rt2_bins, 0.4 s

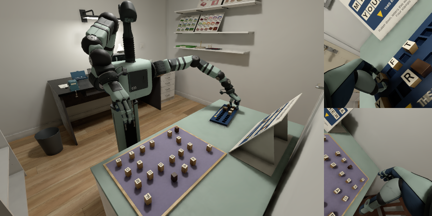R 482 -291 303, 0 0 -100, 100 0 0, 81, tips 13 -10 103, 18 89 104, 3 90 105, -11 90 102. L 504 614 34, 0 0 -100, -98 -19 0, 10, tips 14 -23 104, 13 -54 106, 5 -38 52, -8 -37 47. Base. Camera 924 -499 561, -67 59 -45, 66 75 -1

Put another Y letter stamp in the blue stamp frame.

0 128 128 128 128 128 128 0 128 128 128 128 128 128 128 128 128 128 128 128 128 128 136 128 128 128 203 128 132 128 128 124 128 128 128 128 128 128 128 128 128 128
